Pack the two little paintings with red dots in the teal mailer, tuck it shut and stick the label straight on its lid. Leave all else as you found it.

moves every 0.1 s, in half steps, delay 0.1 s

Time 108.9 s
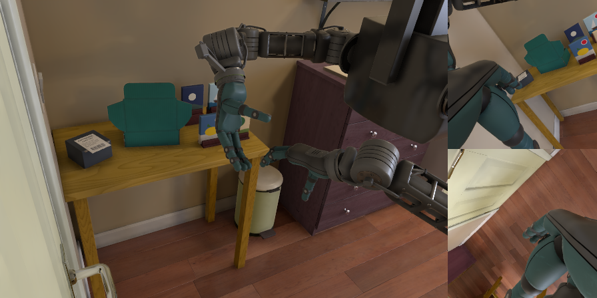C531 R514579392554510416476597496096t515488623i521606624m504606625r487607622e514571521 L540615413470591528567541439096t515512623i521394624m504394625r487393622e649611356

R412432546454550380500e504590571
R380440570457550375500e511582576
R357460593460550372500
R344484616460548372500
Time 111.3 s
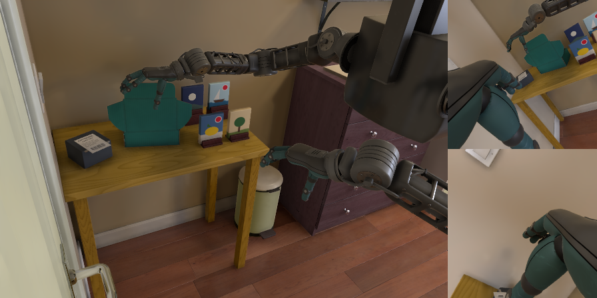C531 R436615508449582473424443471096t515488623i521606624m504606625r487607622e544606590 L540616413470591527567541439096t515512623i521394624m504394625r487393622e650611356

hold
hold
hold
R498500499
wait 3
R536518511494514498500t500511501i500489501m500488500r500488500
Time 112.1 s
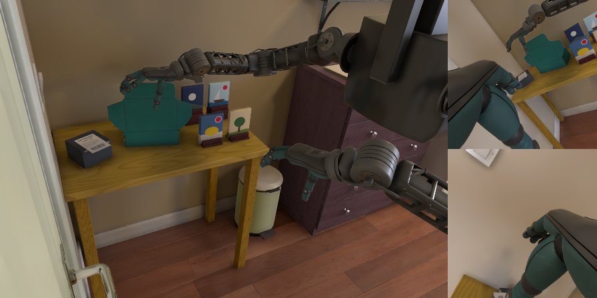C531 R436615508449582474424442470096t515488623i521606624m504606625r487607622e544606590 L540616413470591527567541439096t515512623i521394624m504394625r487393622e650611356

R573534524490528498500
R589542533487534498500t500512501i500487500m500488500r500489500
R585538535487536498500t500512500i500489500m500488500r500488500
R584536534488536499500t500512500i500488500m500488500r500488500
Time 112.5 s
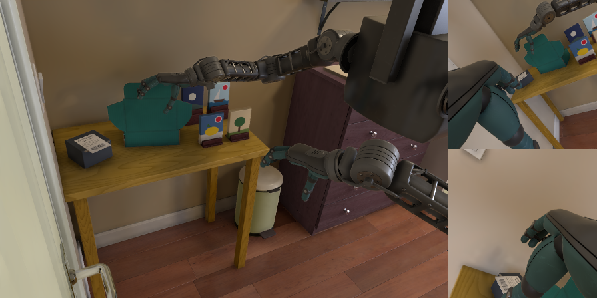C531 R448621512446581477419442487080t515499624i521593625m504594625r488595622e555615592 L540616413470591528567541439096t515512623i521394624m504394625r487393622e650611356

R584536534488536499500t500512500i500488500m500488500r500488500
R583538535488536496500t500511500i500488500m500488500r500488500e589556481
R577536536488536496500t500510500i500495500m500493500r500494500e582546479
R569528538490538498500t500503500i500495500m500495500r500495500e575540476
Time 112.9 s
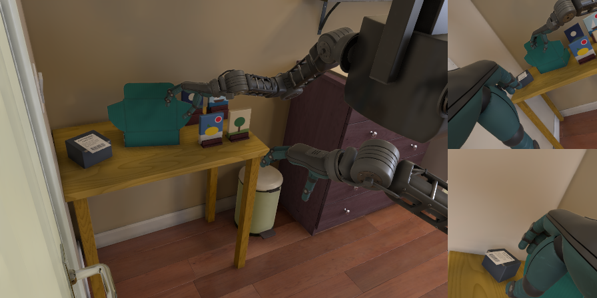C531 R466629520442580484419444514050t515513625i521578625m504579625r488580622e574629589 L540616413470591528567541439096t515512623i521394624m504394625r487393622e650611356

R561524538491538496500t500502500m500497500r500497500
R551520538492536494500i500498500m500499500
R542516541495536494500t501510498i500494499m500497499
R531512543496538492500t500504500i500498500m500499500
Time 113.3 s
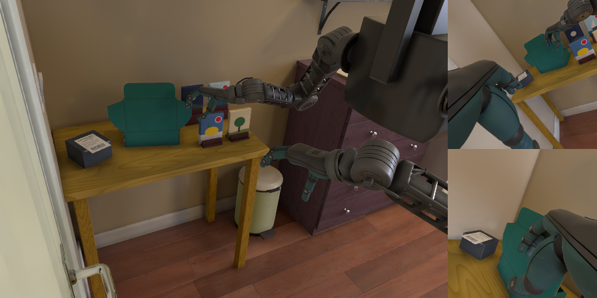C531 R479634529441581494425448540041t515518625i521574625m504574625r488574622e589637583 L540616413470591527567541439096t515512623i521394624m504394625r487393622e649611356

R524508543496538492500t500509498i500495499m500496499e508518471
R521504544496536492500t499497501i500503501m500500501
R521504546497536491500i500503500m500501500
R522504545497538491500
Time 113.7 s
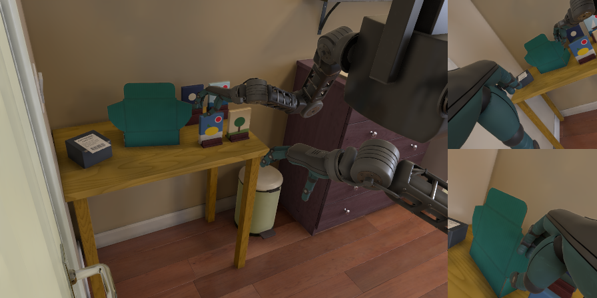C531 R485637538446584507436454561030t515526623i521570625m504571625r488574622e592641577 L540616413470591527567541439096t515512623i521394624m504394625r487393622e650611356

R521504544497536491500i500501500m500501500
R520504545498536492500
R520504545497536493500
R520504545496538492500e496520453
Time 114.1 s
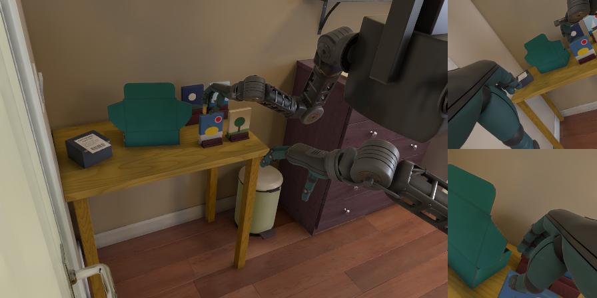C531 R491638549456588518452460578037t515521625i521573625m504573625r488574622e592644570 L540616413470591527567541439096t515512623i521394624m504394625r487393622e650611356

R518504541496536492500e501524435
R512504525499522494500e501516452
hold
hold
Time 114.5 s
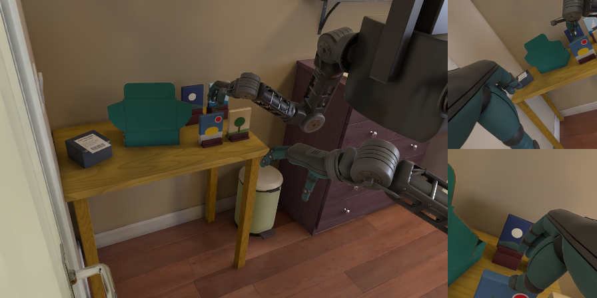C531 R495639557465590525469464588037t515521625i521573625m504573625r488574622e591648560 L540616413470591527567541438096t515512623i521394624m504394625r487393622e650611356

hold
hold
hold
R497528508500502500500t501504500i500498500m500499500r500496500
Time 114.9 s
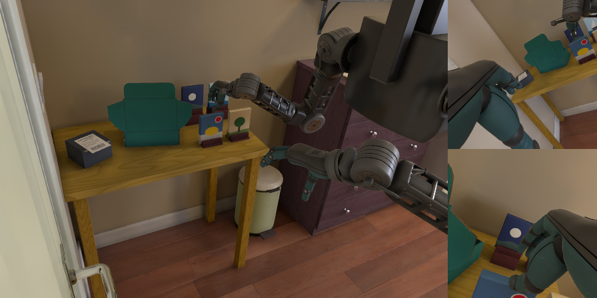C531 R495639557465590525469463588037t515521625i521573625m504573625r488574622e591648560 L540616413470591527567541439096t515512623i521394624m504394625r487393622e650611356

R496556512500504500500t501510498i500495499m500497499
R499562509t501504499i500498500m500499500r500497500
R501552503t500509498i500495499m500497499
R500532500t499496501i500500501m500499501
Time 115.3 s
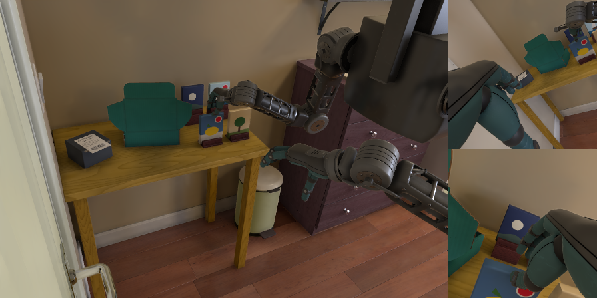C531 R494648559466590526471463588028t516528623i521570625m504571625r488570622e596648559 L540616413470591527567541439096t515512623i521394624m504394625r487393622e650611356

hold
Rt500494501
Rt500504501i500494500m500494500r500495500
Rt500505500
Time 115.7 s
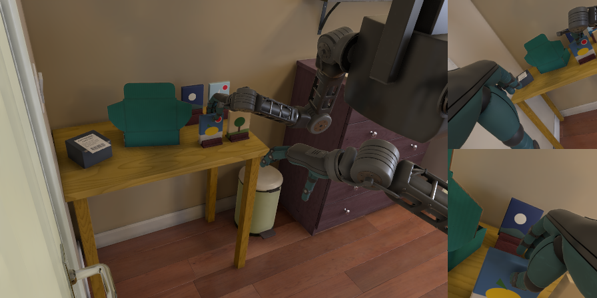C531 R494652559466590526471463588030t515525624i521570626m504570626r488570622e598648559 L540616413470591527567541439096t515512623i521394624m504394625r487393622e650611356

Rt500505500i500493500m500494500r500494500
Rt500505500i500493500m500494500r500494500
Ri500494500m500494500r500494500
Rt500500499i500493500m500494500r500499500
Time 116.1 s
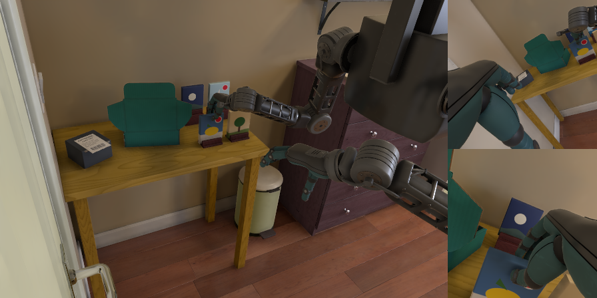C531 R494652559466590526471463588018t515530625i521562626m504563626r488564622e598648559 L540616413470591527567541439096t515512623i521394624m504394625r487393622e650611356

Rt500506498i500496498m500498499r500498499
Rt501514496i500493497m500498498r500497499
Rt502522494i499491496m500497498r500497499
Rt502523493i499489496m500496498
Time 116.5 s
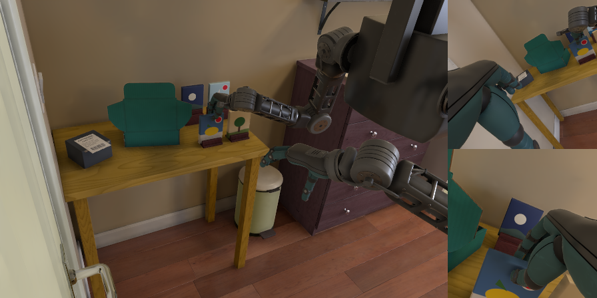C531 R494652559466590526471464588014t515530624i521558626m504560625r487561622e598648559 L540616413470591527567541439096t515512623i521394624m504394625r487393622e650611356

Rm500495498r501497499
Rt502520493i500488496r501496499
hold
hold
hold
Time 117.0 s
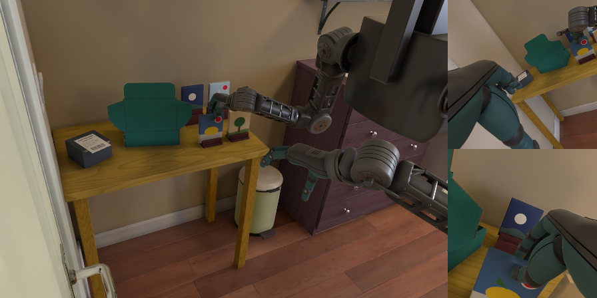C531 R494652559466590526471464588011t515533624i522558626m504560625r488561622e598648559 L540616413470591527567541439096t515512623i521394624m504394625r487393622e650611356

hold
R499500502
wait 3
Rt501510497i499494498m500498499r500498499
Rt500499500i500499500m500499500r500499500
Rt500498500i500502500m500502500r500502500
Rt500497500i500504500m500505500r500505500
R500500500t500495500i500509500m500507500r500506500
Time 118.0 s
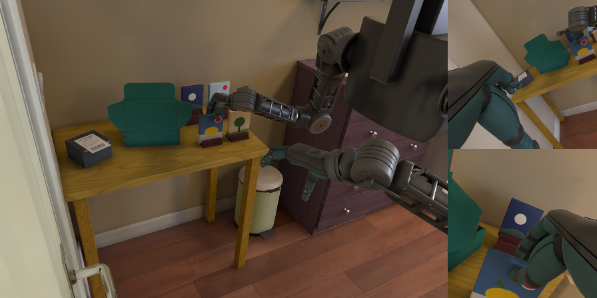C531 R494652559466590526471464588015t515530625i522559626m504560625r488562622e598648559 L540616413470591527567541439096t515512623i521394624m504394625r487393622e650611356

Ri500509499r500505500
Rt500498500i500505500r500502500
Ri499500500
R500508500t500501500
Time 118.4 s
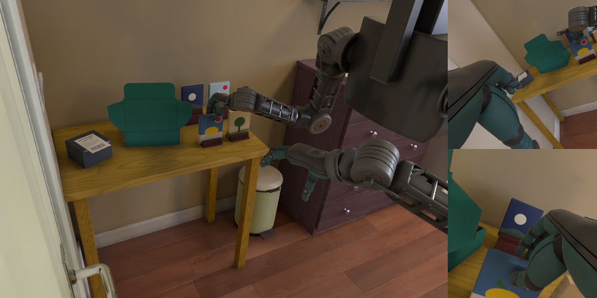C531 R494652559466590526471463588027t515526625i522568625m504567625r488568622e598648559 L540616413470591527567541439096t515512623i521394624m504394625r487393622e650611356

R497522501e505498506
R498526499t500506500i500494500m500495500r500494500e505498506
R500514500i500494500
Rt500506500i500493500m500495500r500494500
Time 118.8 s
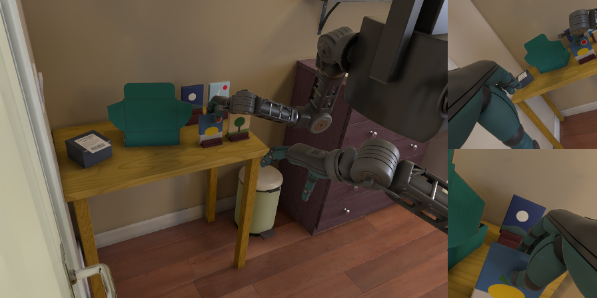C531 R494655559466590526471463588024t515527625i521566626m504566625r488566622e598648560 L540616413470591527567541439096t515512623i521394624m504394625r487393622e650611356

Rt500500499i500493500m500494500r500499499
Rm500494500
Ri500499499m500497499
Rt501512498i500495498m500500499
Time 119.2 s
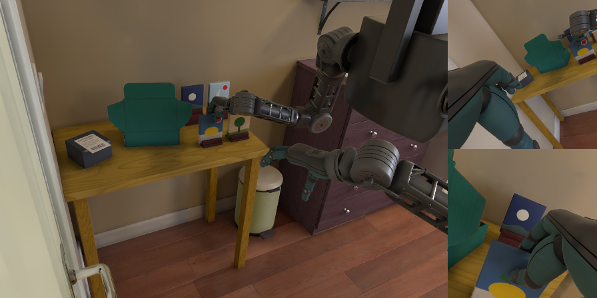C531 R494656559466590526471463588016t515528625i521559626m504559626r488563621e598648560 L540616413470591527567541439096t515512623i521394624m504394625r487393622e650611356

Rt502520495i500492497m501499498r500499500
Rt502524493i499488496m501496498
Rt502521493i499487495m501494497r500498499
Rr500497499
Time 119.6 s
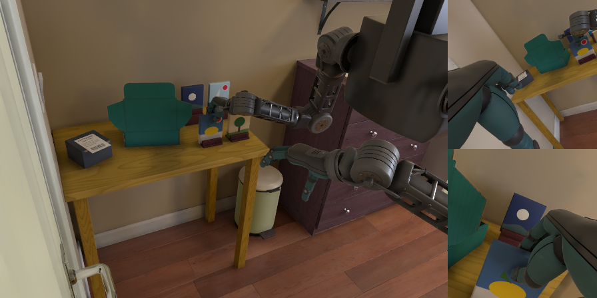C531 R494656559466590526471464588012t515532624i521559626m504560625r488563621e598648560 L540616413470591527567541439096t515512623i521394624m504394625r487393622e650611356

Ri499487495
hold
hold
R500468500
R499442502500496500500
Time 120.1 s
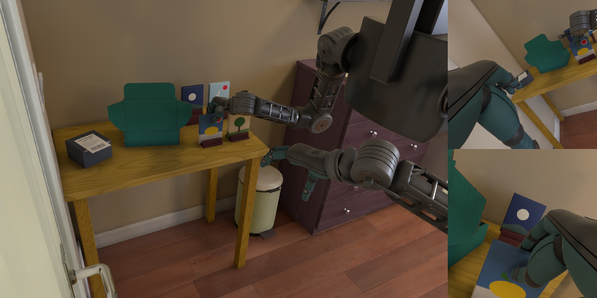C531 R494656559466590526471464589011t515532624i521558626m505560625r488562621e598648560 L540616413470591527567541439096t515512623i521394624m504394625r487393622e650611356

R496446502501486496500
R493468503504474491500
R493482503505466489500e505486545
R493486503505464489500e507482549
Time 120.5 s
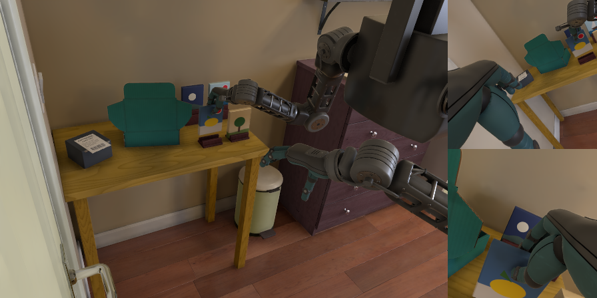C531 R493646559466591523461464585011t516532624i521558625m505559624r488561621e596647562 L540616413470591527567541439096t515512623i521394624m504394625r487393622e650611356

R493484503505464489500
R492486502506462487500
R492486502505462486500
R493486503504464488500
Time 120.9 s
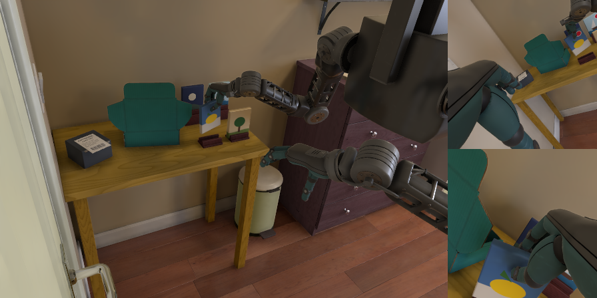C531 R492643559469593518436466569011t516532624i521558625m505559624r488561621e598643572 L540616413470591528567541439096t515512623i521394624m504394625r487393622e650611356

R493486503504464488500
R492488502505464489500e498474542
R492486502505466489500t501519493m500496499e495472543
R494486501504466488500
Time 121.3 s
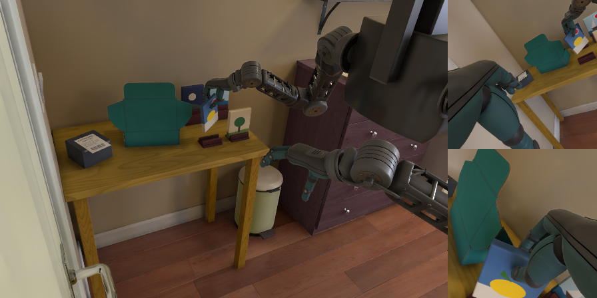C531 R490640560473596513417470547011t516532624i521558625m505559624r488561621e598639581 L540616413470591528567541439096t515512623i521394624m504394625r487393622e650611356

R496490499502464487500
R494492498503464485500
R496492499506466485500
R497492498506466485500
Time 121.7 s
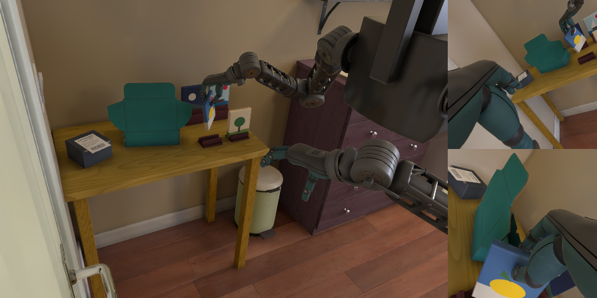C531 R489638560480598509405478523011t515533624i521558625m504559625r488561621e596633588 L540616413470591528567541439096t515512623i521394624m504394625r487393622e650611356

R499494494504464483500
R499494494503464482500
R499494494503466482500
R500496493504466481500
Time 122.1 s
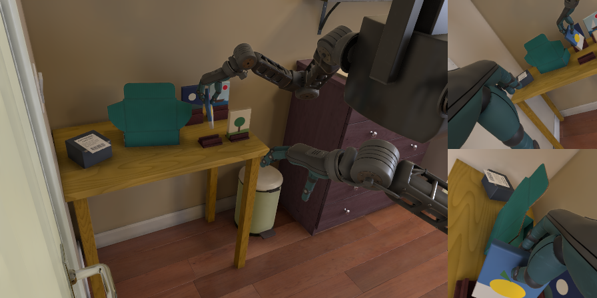C531 R489636559490599508401490496011t515533624i521558625m504559625r488561621e592628594 L540616413470591528567541439096t515512623i521394624m504394625r487393622e650611356

R503498492504466481500e470468526
R503500492504466481500
R503500492505468482500
R504500491505468479500
